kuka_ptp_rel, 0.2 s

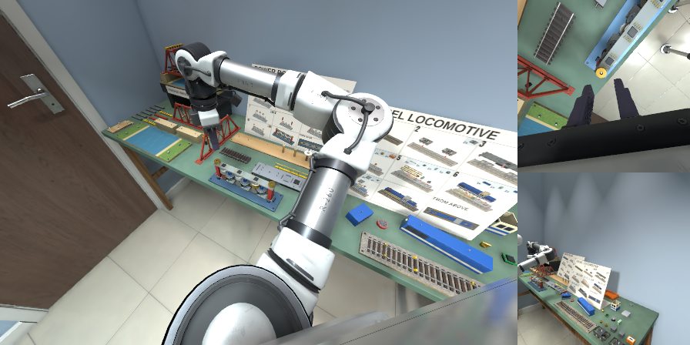R joints 53 112 -78 101 -66 97 134, 713 15 175, 0 0 -100, -99 -13 0, 31. Torso joints 522. Base. Camera 247 -19 513, 66 -16 -73, -23 -97 0

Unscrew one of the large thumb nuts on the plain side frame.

PTP_REL {A1 -0.34, A2 0.27, A3 -1.96, A4 0.26, A5 0.02, A6 -1.79, A7 10.88}
